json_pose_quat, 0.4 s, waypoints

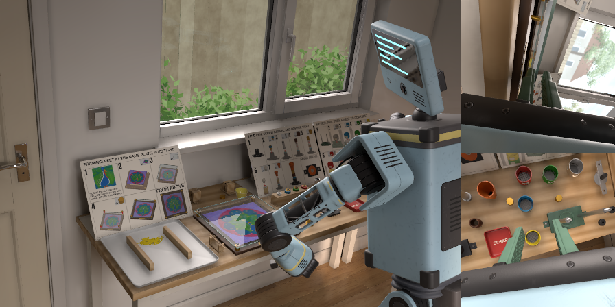R 530 -455 232, 43 -20 -88, -3 -98 21, 46. L 443 220 38, 100 0 1, -1 0 100, 13. Base. Camera -799 1319 1051, 75 -54 -38, -55 -83 8
{"right": {"position": [0.530, -0.455, 0.232], "rotation": [0.106, 0.969, 0.007, 0.222], "gripper": 0.046}, "left": {"position": [0.443, 0.220, 0.038], "rotation": [0.500, 0.497, 0.498, 0.504], "gripper": 0.013}, "base": [0.000, 0.000, 0.000]}

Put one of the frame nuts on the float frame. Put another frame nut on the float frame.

{"right": {"position": [0.555, -0.450, 0.183], "rotation": [0.063, 0.990, -0.026, 0.121]}, "left": {"position": [0.414, 0.220, 0.057], "rotation": [0.494, 0.499, 0.528, 0.478]}}
